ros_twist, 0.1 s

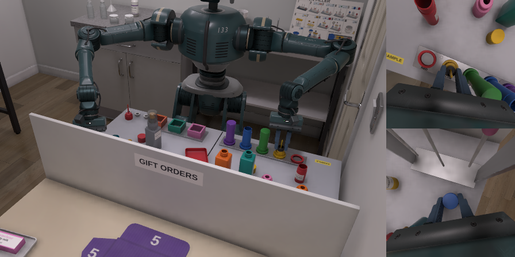R 589 -318 17, 35 14 -93, 36 -93 0, 34. L 417 352 51, 21 0 -98, 2 -100 0, 23. Base. Camera 1479 262 795, -81 -18 -56, -24 97 3

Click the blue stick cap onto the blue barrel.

right_twist: {linear: {x: -0.003, y: 0.014, z: 0.090}, angular: {x: 0.00, y: 0.00, z: 0.00}}
right_gripper: {position: 0.024}
left_twist: {linear: {x: 0.000, y: 0.000, z: 0.000}, angular: {x: 0.00, y: 0.00, z: 0.00}}
left_gripper: {position: 0.037}
cmd_vel: {linear: {x: 0.000, y: 0.000}, angular: {z: 0.00}}
